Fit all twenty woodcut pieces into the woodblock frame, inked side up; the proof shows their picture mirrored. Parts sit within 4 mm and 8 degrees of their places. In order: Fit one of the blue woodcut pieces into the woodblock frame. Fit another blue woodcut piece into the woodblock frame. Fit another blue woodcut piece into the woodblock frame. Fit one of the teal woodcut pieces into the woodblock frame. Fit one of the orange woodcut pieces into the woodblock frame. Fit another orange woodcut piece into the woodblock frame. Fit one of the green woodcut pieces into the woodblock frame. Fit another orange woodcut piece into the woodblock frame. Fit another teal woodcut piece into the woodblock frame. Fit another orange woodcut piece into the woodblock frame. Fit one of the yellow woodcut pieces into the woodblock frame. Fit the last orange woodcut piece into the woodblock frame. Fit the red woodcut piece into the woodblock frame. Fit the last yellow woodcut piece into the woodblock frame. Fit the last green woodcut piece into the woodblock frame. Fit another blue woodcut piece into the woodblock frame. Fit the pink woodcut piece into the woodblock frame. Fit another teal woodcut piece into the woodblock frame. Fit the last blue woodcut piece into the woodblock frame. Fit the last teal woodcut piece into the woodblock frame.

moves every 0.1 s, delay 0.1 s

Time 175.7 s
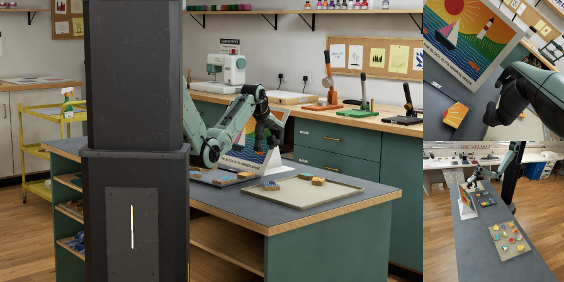C511 R552619811497600503571500570026t522525628i522588630m508552590r487548580e491600721

R540503482498530498500
R540505482498530498500
R541510482499530499500
R541514482499530499500
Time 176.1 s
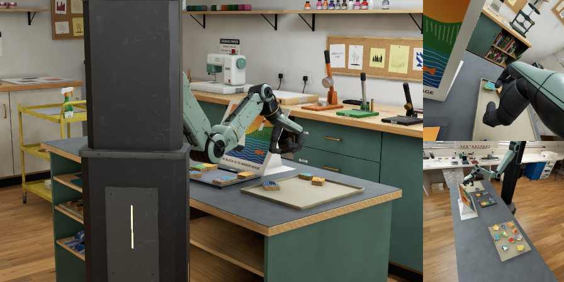C511 R569620803499600502595501532026t522525628i522588630m508552590r487548580e496596724

R540516483498529499500
R538517484498528499500
R532521485499524499500
R525524488499519499500
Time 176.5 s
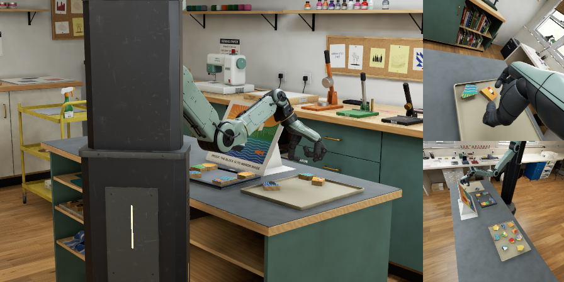C511 R587627796499600501599501488026t522525628i522588630m508552590r487548580e503587729

R517522492499512499500
R509516496499506499500
R503510498499503499500
hold
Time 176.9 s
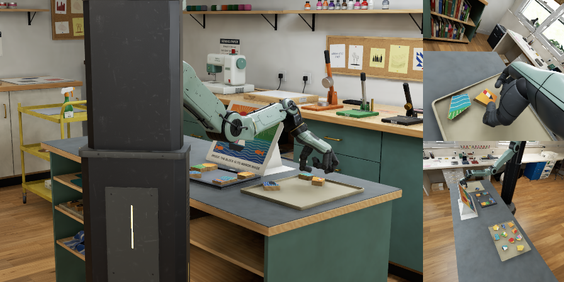C511 R595636792500600500595500468026t522525628i522588630m508552590r487548580e509581732

R500500500500500500500
R500500500
hold
hold
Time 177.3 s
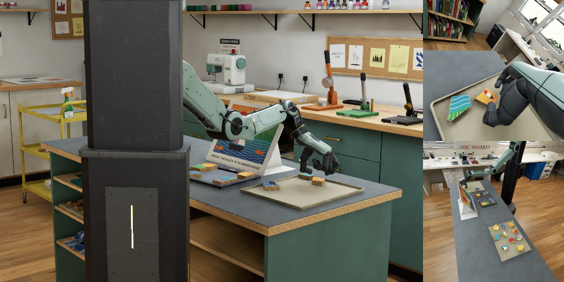C511 R595637792500600500595500467026t522525628i522588630m508552590r487548580e509580732

hold
R500504500
R500509500
R500510500
R500509500
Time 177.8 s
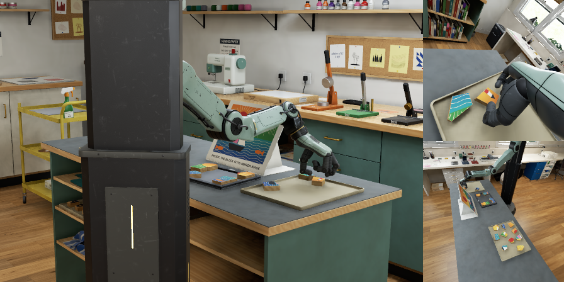C511 R595639792500600500595500467026t522525628i522588630m508552590r487548580e509580732

R500506500
R499504500
hold
hold
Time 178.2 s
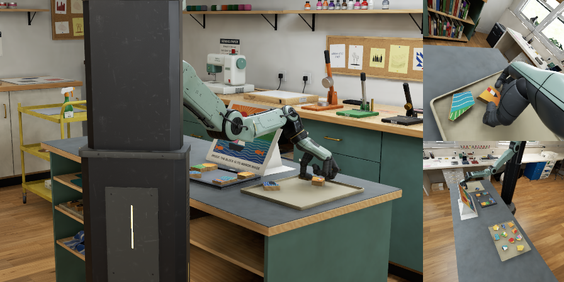C511 R595642792500600500595500467026t522525628i522588630m508552590r487548580e509580732

hold
Rt500503500i500497500
Rt500505500i500495500
hold
Rt500503500i500496500
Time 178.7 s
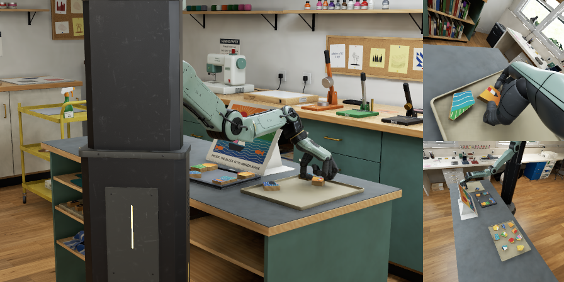C511 R595642792500600500595500467021t522528628i523584630m508552590r487548580e509580732

Rt500498500i500499500
Rt500501499i500497499m500500499r500500499
Rt501504498i501495498m500500496r500500496
Rt501503499i501497499
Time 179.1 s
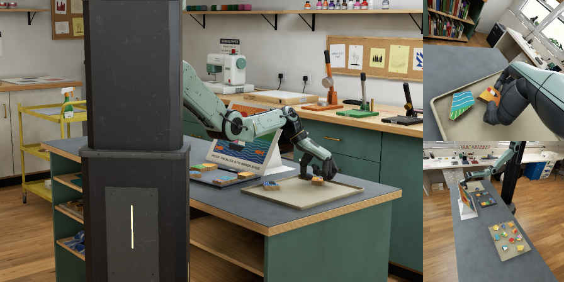C511 R595642792500600500595500467021t522528628i523583630m508552589r487548579e509580732

Rt501505499i501495499m500500496r500500496
Ri501494499m500500496r500500497
Rt500506498i501493498m500500496r500500497
Rt500507498i501492498m500500496r500500497
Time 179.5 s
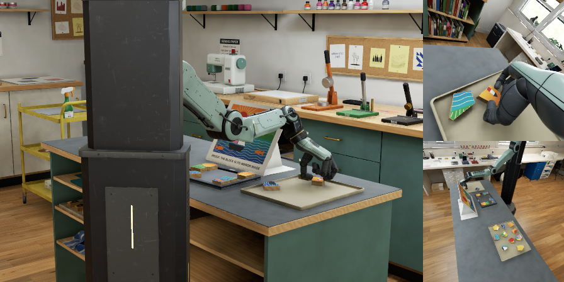C511 R595642792500600500595500467020t523528629i523583630m508552583r487548574e509580732

R500501500m500500496r500501497
hold
Ri501491497m500500497r500501497
R500498500
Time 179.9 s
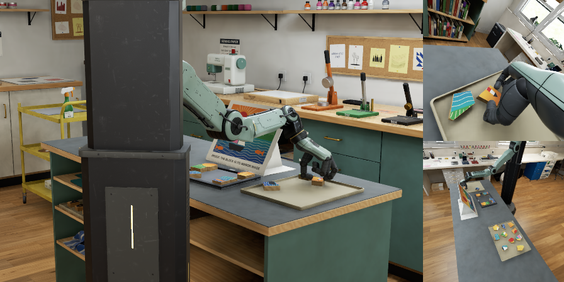C511 R595642792500600500595500467020t522528629i523583631m508553579r487549571e509580732

R500493500m500501498r500501498
R500487500
R500483500t500508497i501492497m500501498r500502499
R499483500
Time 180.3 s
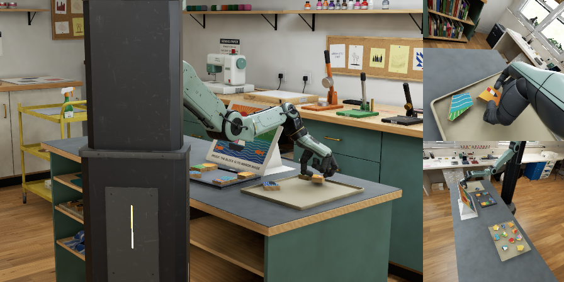C511 R595638792500600500595500467020t522528629i523583631m508553577r487550569e509580732

R497485501500498500500
R491484505500492500500
R484481508500485500500
R475481511500478500500
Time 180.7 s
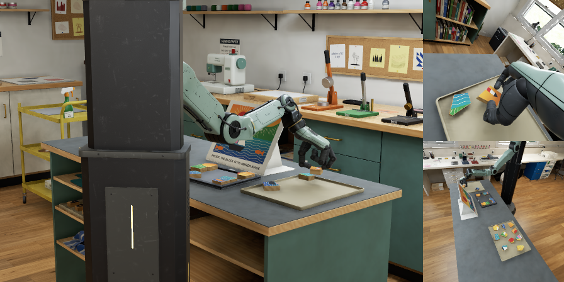C511 R592631793500600500597500476021t522528629i523583631m508554575r487552568e507583731

R469482514500473500500
R467482515500471500500
R467483516500471500500
R467486516500470500500
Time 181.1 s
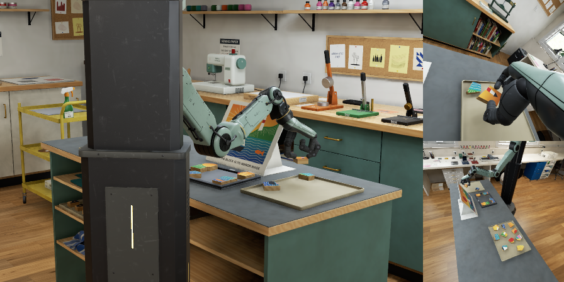C511 R579622799501600500599499516021t522528629i523583631m508554575r487552568e500592726

R466490516500470501500
R465495516500470501500
R466499516500470501500
R467502516500470501500
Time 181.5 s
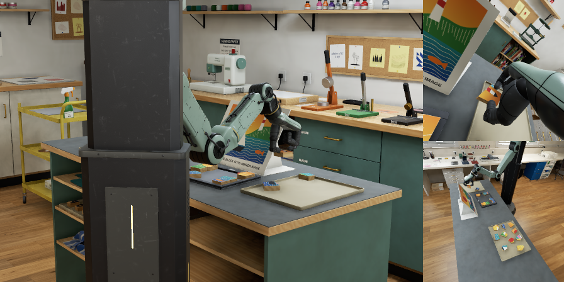C511 R564619806501600500581499558021t522528629i523583631m508554575r487552568e495597722

R467504517501470501500
R467505517501470501500
R467504517501470501500
R467504517500470501500
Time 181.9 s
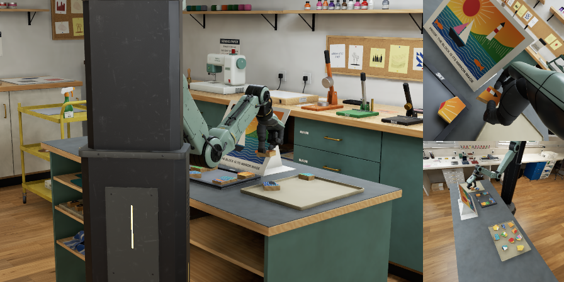C511 R549620813502600500547499588021t522528629i523583631m508554575r487552568e493599720

R467504518500469501500
R468504519500469501500
R468504518500470501500
R468505518500470502500
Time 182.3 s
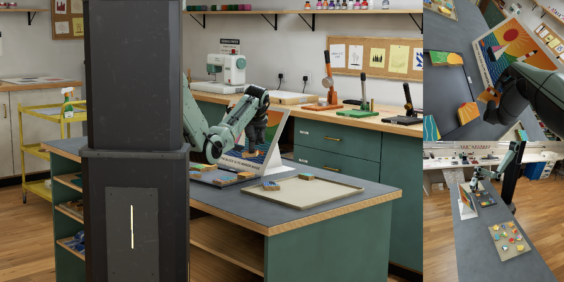C511 R535622820502600500503500600021t522528629i523583631m508554575r487552568e493597723

R468505519500470502500
R468507519500470501500
R468510519500470501500
R468511520500470501500
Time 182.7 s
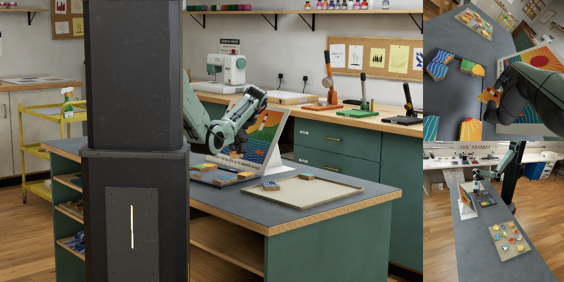C511 R520625828501600500458500591021t522528629i523583631m508554575r487552568e494591731

R469512519500471501500
R473514516500475501500
R479516512500480501500
R486514508500487500500
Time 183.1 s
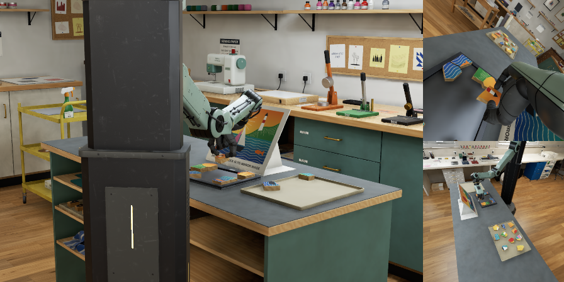C511 R508631836500600500425500566021t522528629i523583631m508554575r487552568e494580742

R493511504500494500500
R497506501501498500500
R499502500
hold
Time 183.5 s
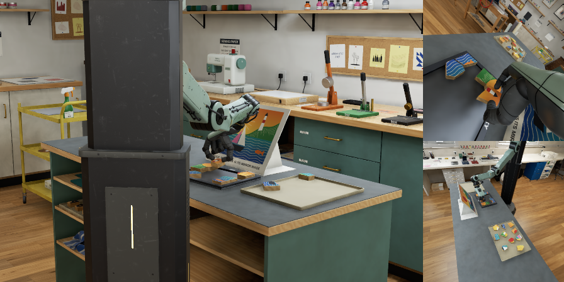C511 R505635837500600500419500559021t522528629i523583631m508554575r487552568e494575747

hold
hold
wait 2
R500500500498500502500
R500502501495500504500
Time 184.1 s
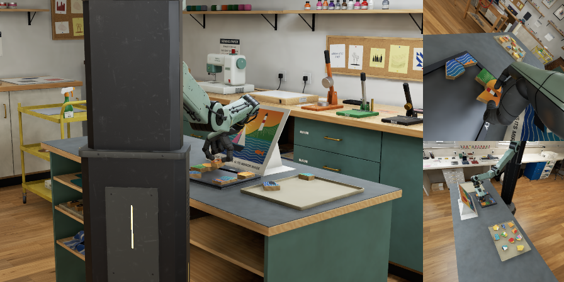C511 R505635837500600500419500559021t522528629i523583631m508554575r487552568e494575746

R501504501495500504500
R501504500497500502500
R500504500
R499503500
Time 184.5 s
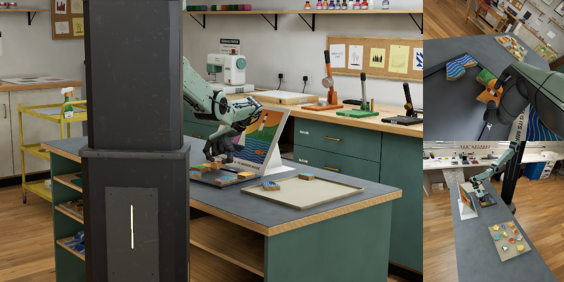C511 R505637837495600494419500559021t522528629i523583631m508554575r487552568e497567751

R499504500
R500505500
R500505500
R500504500
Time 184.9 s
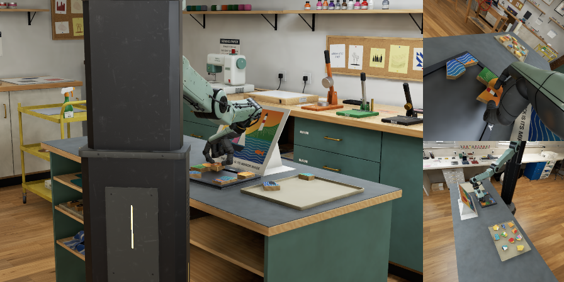C511 R505639837495600494419500559021t522528629i523583631m508554575r487552568e497566751

R500503501
R500502503t499508497r500500499
R500502505
hold
